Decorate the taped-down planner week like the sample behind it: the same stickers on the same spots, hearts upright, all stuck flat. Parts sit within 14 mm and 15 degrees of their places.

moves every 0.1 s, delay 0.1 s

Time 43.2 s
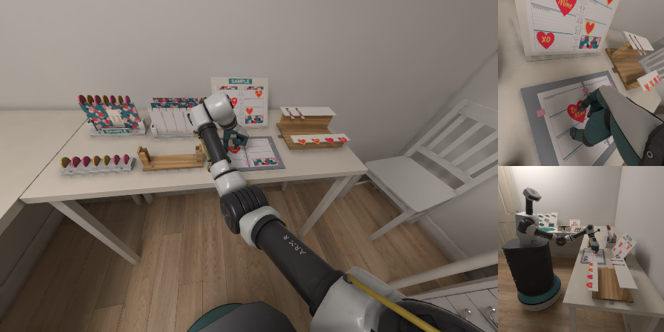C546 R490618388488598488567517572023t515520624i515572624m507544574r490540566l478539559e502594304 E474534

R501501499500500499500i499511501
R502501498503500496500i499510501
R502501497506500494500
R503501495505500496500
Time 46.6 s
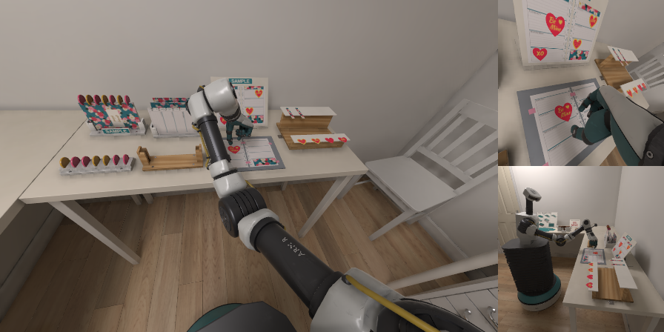C546 R496602386489599495560510579017t515525624i515570625m507544574r490540566l478539559e506596304 E474534

R530484511507485509500i500496500
R531484511509485508500t500503499r500500499
R530486510510486508500t500501500r501500500
R529487510511487508500t500503499i500497499r500500499
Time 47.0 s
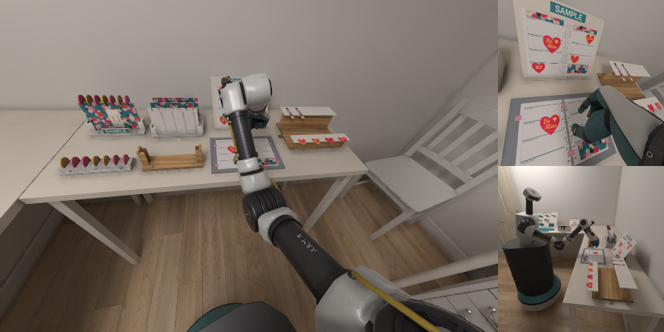C546 R508596391477597503540506592011t515528624i515566625m507544574r490540566l478539559e522600308 E474534

R530487511513488507500t500498500i500501500r500500501
R530488511514488507500t500502500i500497500r499500500
R530489510514489507500t501506499i501493499m500500497r500500497l501500498
R530489510515490507500t501510498i501490498r500500497
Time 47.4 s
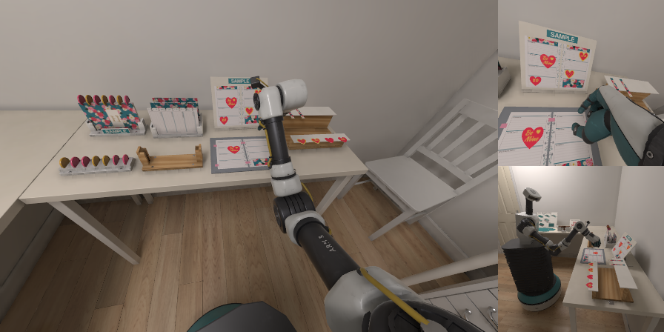C546 R521591397466593516522492597010t515529624i516564625m507544574r490540566l478539559e546604307 E474534

R529490510515490506500t499497501i499503501m500500501r500500501l500500501
R529491511516491506500r500500502
R530491512517491506500r500500502
R530492512517492506500t500497500
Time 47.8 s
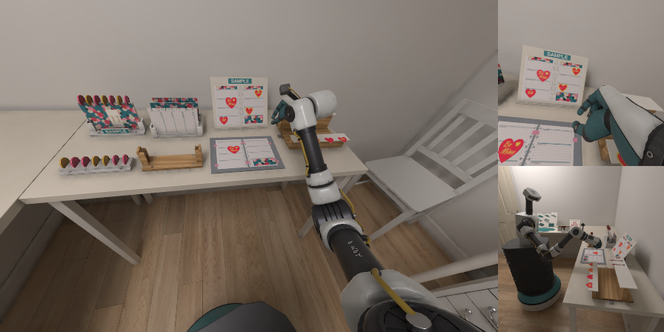C546 R532588402457585528511474596008t515530624i515563625m507544573r490540565l479539559e565603302 E474534

R531493513517493505500
R531496515517494505500
R532498517518495506500
R531501518517496506500
